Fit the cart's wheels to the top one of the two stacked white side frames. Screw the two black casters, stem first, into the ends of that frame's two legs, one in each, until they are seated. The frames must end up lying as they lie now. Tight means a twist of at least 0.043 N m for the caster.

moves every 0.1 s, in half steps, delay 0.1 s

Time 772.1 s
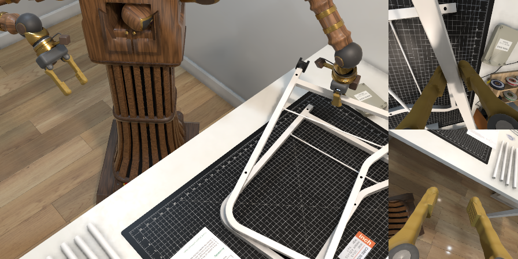C550 R422729483558565451442491419049e324700548 L624745489517597517549476584018e571645525

L518544504490506505500
L523558501487508506500e544562500
L525564500487510508500e548572501
L528564498485510508500
L527562496487508508500
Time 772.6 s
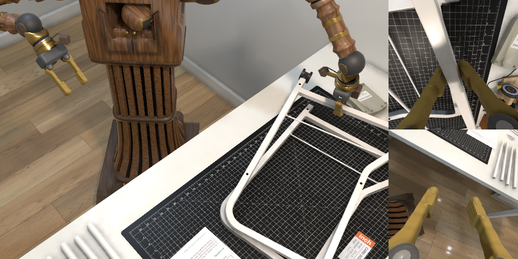C550 R422729483558565451442491419049e324700548 L628758488513599509554486583018e579653528

L523556493487508508500
L522548490489508507500
L520538490490508505500
L518528489492508504500
L516520488493506502500
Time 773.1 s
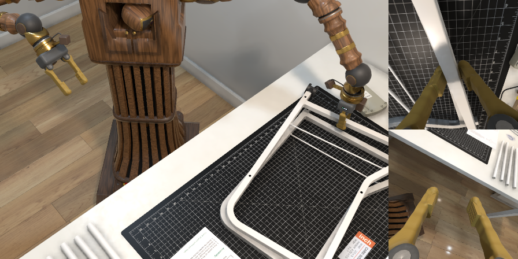C550 R422729483558565451442491419049e324700548 L634771485507600500559496581018e587667531

L515514486493506502500
L513508485496506501500
L514500483497508501500
L514494483498508499500
L516492482498508499500
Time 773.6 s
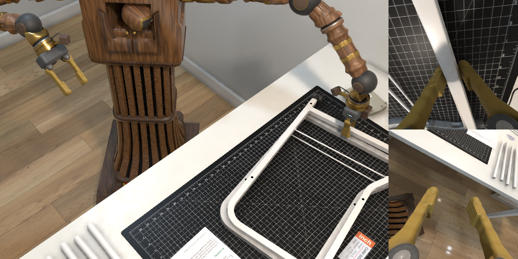C550 R422729483558565451442491419049e324700548 L638775480505600497563499578018e590677530

L514492483498508499500
L514492482
L512494483498506499500
L509496486498506499500
L504496495500506500500
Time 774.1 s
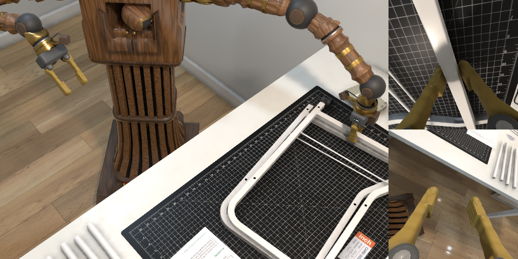C550 R422729483558565451442491419049e324700548 L643775475504600496566500575018e588688525

L498496499
hold
hold
hold
L489490513501500498500
L486484518501498496500
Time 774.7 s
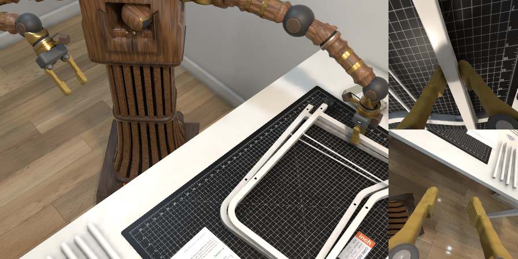C550 R422729483558565451442491419049e324700548 L643775474504600496567500574018e587692523

L478482529501496496500
L472482535501494496500
L471488537501494498500
L472494533498494499500
L484498522
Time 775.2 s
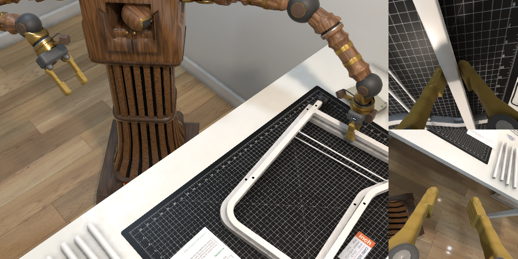C550 R422729483558565451442491419049e324700548 L640774478506600497564499577018e589680527

L494500511497500501500
L504498499499504502500
L508498494
L512498489499506502500
L512498489499506502500
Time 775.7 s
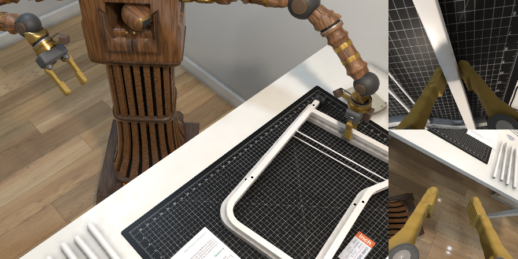C550 R422729483558565451442491419049e324700548 L639775478505600496564500577018e589680528

L513500487500506500500
L510500489498506499500
L509502490498506499500
L504504493499506502500
hold
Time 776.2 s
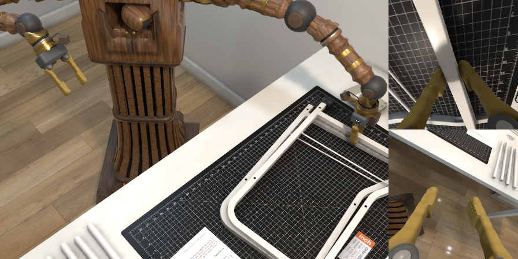C550 R422729483558565451442491419049e324700548 L643775474504600496567501574018e588689524

hold
hold
hold
L489496509501502498500
L486490506
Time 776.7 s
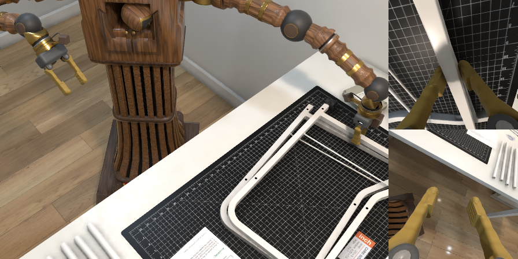C550 R422729483558565451442491419049e324700548 L644775473503600496568501574018e586696522

L477486499501500496500
L467484491
L459484489
L459484489499498497500
L463486498
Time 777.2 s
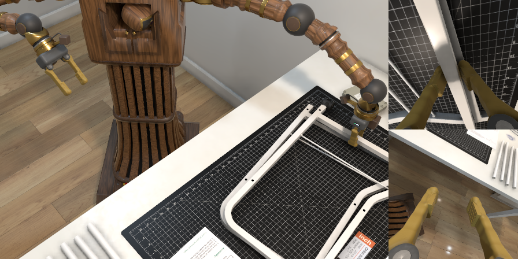C550 R422729483558565451442491419049e324700548 L641775471505600497567499574018e586689522

L468488509
L469490517500498500500
L471490524500498500500
L473490525e496486499
L476490524500500500500
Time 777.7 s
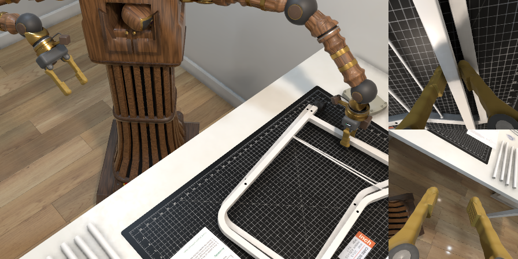C550 R422729483558565451442491419049e324700548 L634775471505600497565499576018e586680523

hold
L490492511
hold
hold
L496490507
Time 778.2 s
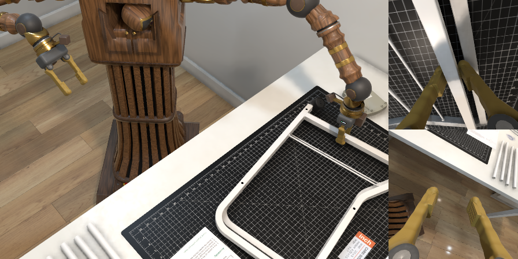C550 R422729483558565451442491419049e324700548 L632775473506600496564499576018e587676526

hold
hold
L493492502
L492494498
L494498494
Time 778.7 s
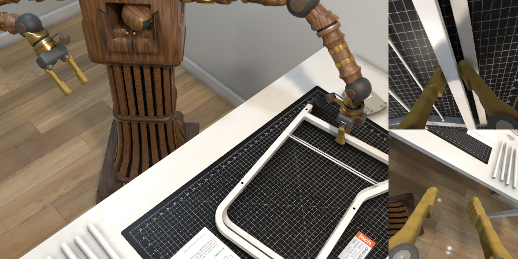C550 R422729483558565451442491419049e324700548 L631775473506600497564499576018e587676526

L500502494497502501500
L508502494
L515500492496502499500
L518500491497502497500
L521498488496502494500
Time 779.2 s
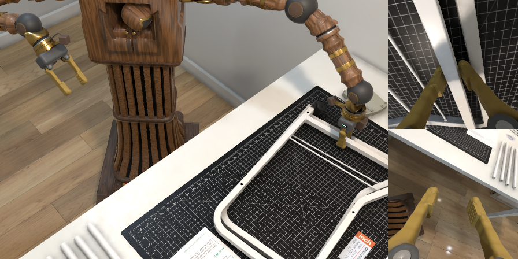C550 R422729483558565451442491419049e324700548 L632776470504600496566500575018e587681524

L519494487496502494500
L519492487496502494500
L516494490496502494500
L512496495
hold
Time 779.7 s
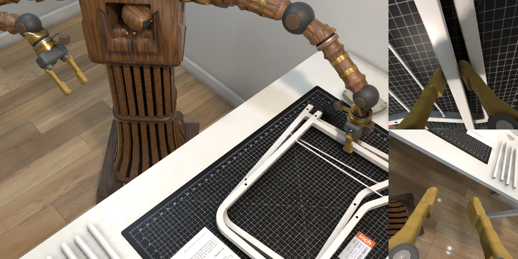C550 R422729483558565451442491419049e324700548 L637777466507600493568500573018e585688521

hold
hold
hold
L495494509501500498500
hold
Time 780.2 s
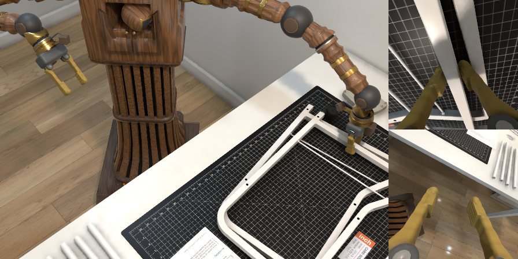C550 R422729483558565451442491419049e324700548 L639777465508599493569500573018e585690520

hold
hold
L494494511500500500510
L494494511500500500508
hold
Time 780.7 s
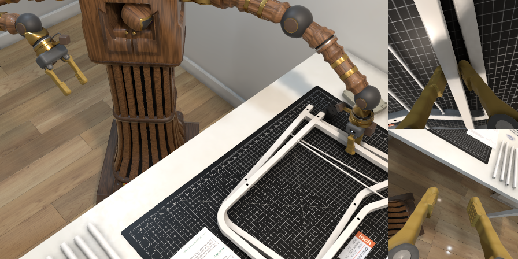C550 R422729483558565451442491419049e324700548 L639777465508599492569500573024e585690520

hold
L492490510
L492482510498498499500
L494476513
L497476516
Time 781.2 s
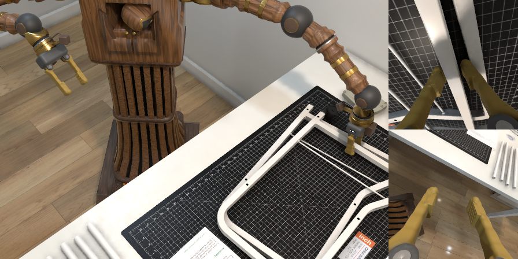C550 R422729483558565451442491419049e324700548 L639777465508599492569500573026e585689520

L501480517
L504486520501498498500
L504484520501498498503
L500476519
L495458515500500500509
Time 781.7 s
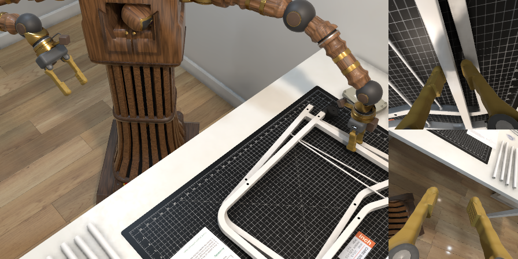C550 R422729483558565451442491419049e324700548 L640774466508599492568500573030e586686522

L489436513
L482416517500500500507
L474400527
L468390534501500498506
L466386540
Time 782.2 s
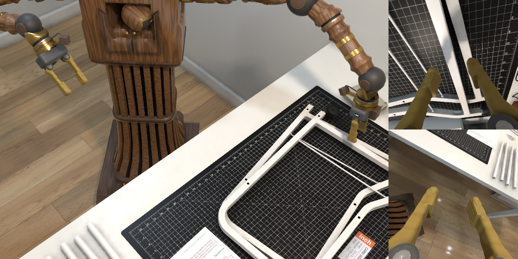C550 R422729483558565451442491419049e324700548 L638761469508599492568501573045e588673528

L466386541501500498506
L465384543
L467390542502500501503
L472406535502500501500
L479434527
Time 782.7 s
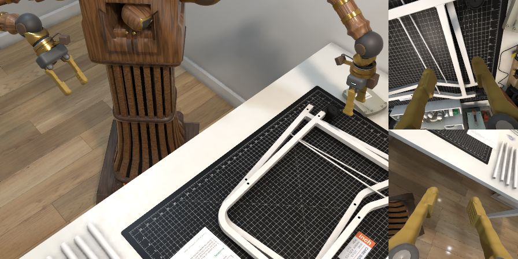C550 R422729483558565451442491419049e324700548 L630734477509599491568501573060e583647543

L489464515e490494486
hold
hold
hold
hold
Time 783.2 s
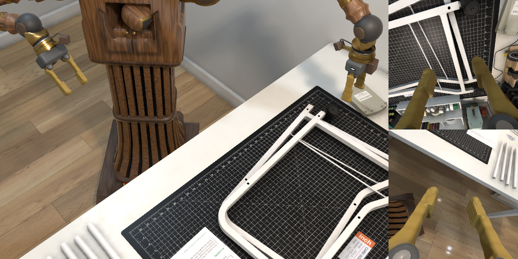C550 R422729483558565451442491419049e324700548 L628728479509599492568500573060e582645545

hold
hold
L499500504
L499502504
hold
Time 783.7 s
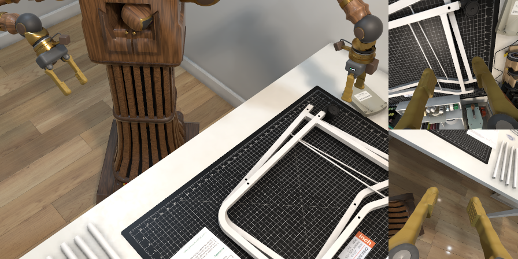C550 R422729483558565451442491419049e324700548 L628728479508599492568500573060e582645545

hold
hold
hold
hold
hold
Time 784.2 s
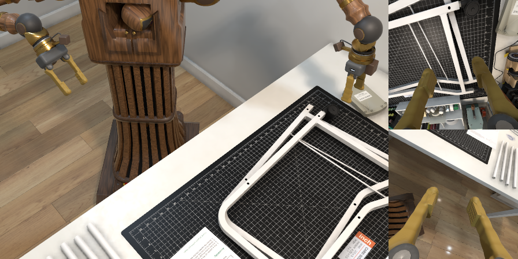C550 R422729483558565451442491419049e324700548 L628729479508599492568500573060e582645545

hold
hold
hold
hold
hold
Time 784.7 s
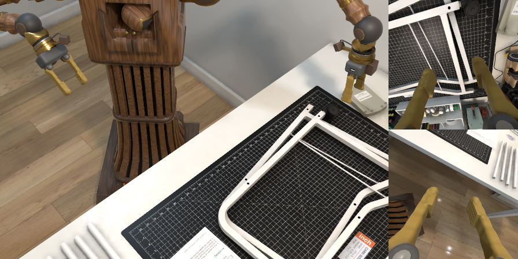C550 R422729483558565451442491419049e324700548 L628729479508599492568500573060e582645545

hold
hold
hold
hold
hold
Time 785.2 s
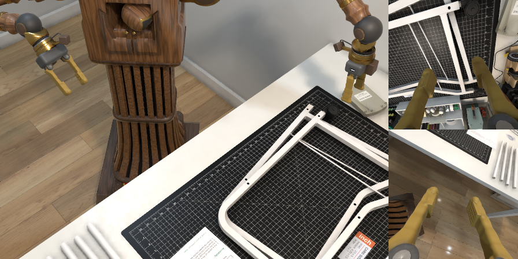C550 R422729483558565451442491419049e324700548 L628729479508599492568500573060e582645545

done
